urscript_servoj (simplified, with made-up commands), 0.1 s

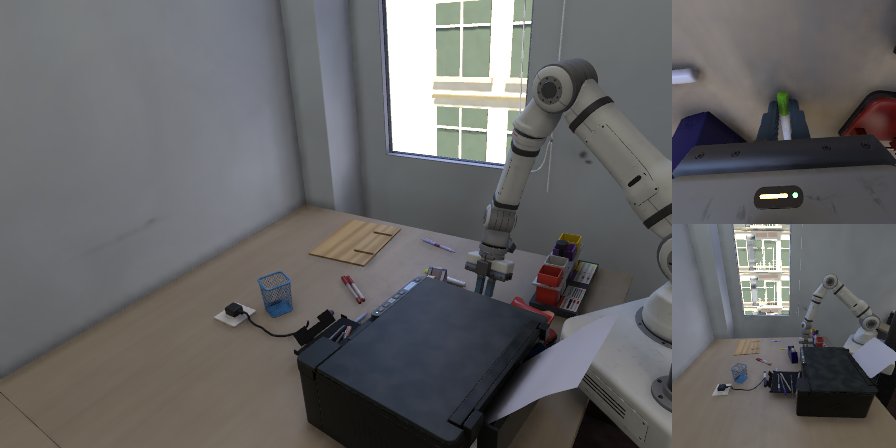R joints -18 44 120 44 29 35, 445 204 15, -18 29 -94, -85 -52 0, 13. Torso joints 485. Base. Camera -523 786 785, 88 -19 -43, -26 -96 -9
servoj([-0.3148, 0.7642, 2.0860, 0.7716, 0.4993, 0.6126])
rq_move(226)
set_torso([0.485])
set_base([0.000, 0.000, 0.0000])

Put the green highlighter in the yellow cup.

servoj([-0.3147, 0.7515, 2.0891, 0.7603, 0.5056, 0.6255])
rq_move(236)
set_base([0.000, 0.000, 0.0003])
